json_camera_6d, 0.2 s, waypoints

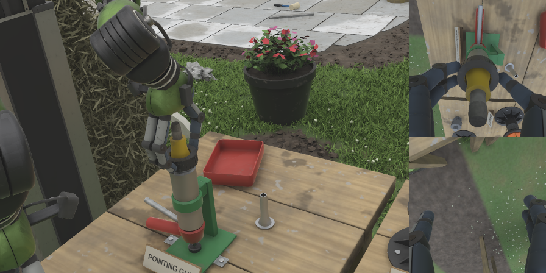R -196 202 539, 15 89 42, 60 25 -76, 126, tips 0 -75 146, 12 74 147, -12 74 147. L -44 29 812, 11 87 48, 61 -44 66, 53, tips 0 37 145, 12 -32 146, -12 -34 147. Camera 640, -11 -87 -48
{"right": {"position": [-0.196, 0.202, 0.539], "rotation": [0.786, -0.369, 0.497, 0.599, 0.253, -0.760], "gripper": 0.126, "thumb": [0.000, -0.075, 0.146], "index": [0.012, 0.074, 0.147], "middle": [-0.012, 0.074, 0.147]}, "left": {"position": [-0.044, 0.029, 0.812], "rotation": [-0.781, -0.225, 0.582, 0.615, -0.437, 0.656], "gripper": 0.053, "thumb": [0.000, 0.037, 0.145], "index": [0.012, -0.032, 0.146], "middle": [-0.012, -0.034, 0.147]}}

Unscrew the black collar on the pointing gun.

{"right": {"position": [-0.197, 0.202, 0.540], "rotation": [0.786, -0.368, 0.498, 0.599, 0.253, -0.760], "gripper": 0.126, "thumb": [0.000, -0.075, 0.146], "index": [0.012, 0.074, 0.147], "middle": [-0.012, 0.074, 0.147]}, "left": {"position": [-0.044, 0.029, 0.813], "rotation": [-0.615, -0.323, 0.719, 0.781, -0.376, 0.499], "gripper": 0.058, "thumb": [0.000, 0.041, 0.145], "index": [0.012, -0.035, 0.146], "middle": [-0.012, -0.036, 0.147]}}
